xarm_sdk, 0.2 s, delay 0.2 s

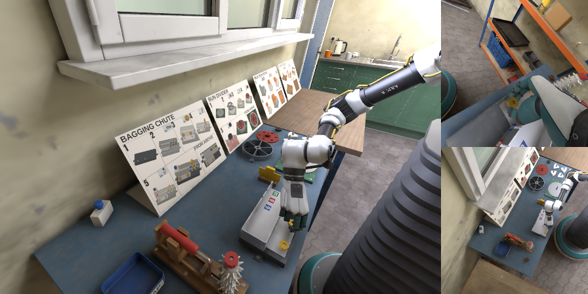R 346 -334 51, -1 0 -100, 75 67 0, 18, tips 15 33 124, 25 66 125, 6 67 125, -9 40 60, -21 39 54. Base. Camera 798 -218 586, -59 -59 -55, -73 69 4
arm.set_servo_cartesian([346.0, -334.4, 51.1, -179.9, -0.4, 131.8])
arm.set_gripper_position(163)
arm.move_thumb(14.8, 33.0, 123.7)
arm.move_index(24.8, 66.0, 125.5)
arm.move_middle(5.9, 67.0, 125.1)
arm.move_ring(-9.4, 39.8, 59.6)
arm.move_little(-21.0, 39.5, 54.1)
base.move(0.0, 0.0, 0.0)

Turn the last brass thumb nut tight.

arm.set_servo_cartesian([346.1, -333.6, 52.2, -180.0, -0.1, 90.4])
arm.set_gripper_position(33)
arm.move_thumb(16.4, 50.7, 116.8)
arm.move_index(21.7, 54.1, 121.5)
arm.move_middle(5.9, 54.9, 121.1)
arm.move_ring(-10.4, 41.1, 56.3)
arm.move_little(-21.0, 40.5, 52.1)
base.move(0.1, 0.0, 0.0)
